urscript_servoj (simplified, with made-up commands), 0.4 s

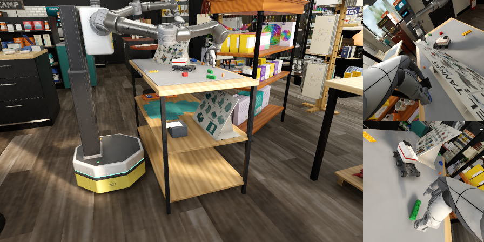R joints 64 46 -43 58 104 -84 -69, 747 -301 914, 0 1 -100, 5 100 1, 51, tips 11 5 134, 16 97 136, 7 47 81, -11 44 72. L joints 95 64 -85 67 137 -72 -59, 729 319 1100, 0 0 -100, -22 97 0, 13, tips 16 -31 123, 18 -71 124, 7 -48 68, -11 -46 61. Torso joints 701. Base. Camera 64 -1766 1167, 28 88 -38, 95 -31 -2
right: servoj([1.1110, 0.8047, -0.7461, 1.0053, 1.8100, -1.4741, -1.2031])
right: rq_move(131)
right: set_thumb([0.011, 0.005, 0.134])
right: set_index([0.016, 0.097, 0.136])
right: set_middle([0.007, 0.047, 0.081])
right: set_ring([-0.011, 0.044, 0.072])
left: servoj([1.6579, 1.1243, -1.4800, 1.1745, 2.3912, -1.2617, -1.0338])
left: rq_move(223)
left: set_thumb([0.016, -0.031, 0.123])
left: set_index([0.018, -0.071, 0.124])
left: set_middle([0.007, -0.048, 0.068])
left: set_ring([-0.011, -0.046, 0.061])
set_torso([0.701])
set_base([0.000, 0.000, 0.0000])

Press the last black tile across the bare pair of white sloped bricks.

right: servoj([1.1218, 0.7905, -0.7523, 0.9767, 1.8068, -1.4994, -1.2522])
right: rq_move(129)
right: set_index([0.016, 0.097, 0.135])
right: set_middle([0.006, 0.047, 0.080])
right: set_ring([-0.010, 0.043, 0.071])
left: servoj([1.7631, 0.9827, -1.4377, 1.1157, 2.4182, -1.3667, -1.0147])
left: rq_move(255)
left: set_thumb([0.017, -0.039, 0.120])
left: set_index([0.020, -0.062, 0.121])
left: set_middle([0.007, -0.048, 0.069])
left: set_ring([-0.011, -0.045, 0.061])
set_base([0.000, 0.000, 0.0002])
